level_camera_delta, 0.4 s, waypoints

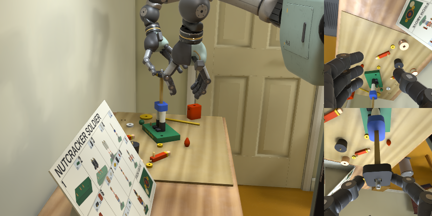R 3 324 1387, 21 84 -50, 91 2 41, 39, tips 0 -30 145, 23 90 139, 0 26 147, -23 91 138. L 68 288 1010, -5 97 24, -99 -1 -17, 45, tips 0 33 145, 23 -30 146, 0 -30 146, -23 -30 146. Base. Camera 590, 1 32 95, 100 -2 0

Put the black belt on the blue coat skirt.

R500544500500500500485t500503500i500500500m500494499r500500500 L500500500500500500499t500499500i500500500m500500500r500500500 B500500500
